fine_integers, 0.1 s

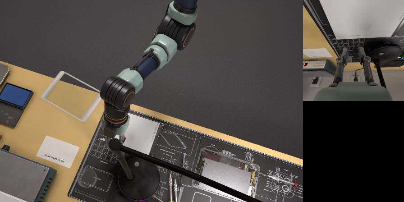R 493 -114 55, 37 -2 -93, 3 100 -1, 30. Base. Camera 671 76 962, -36 -13 -92, -33 94 0
49316,-11401,5507,327,27589,-214,2951,0,0,0

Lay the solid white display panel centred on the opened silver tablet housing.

49984,-8556,5295,85,27524,-18,2950,-4,0,0
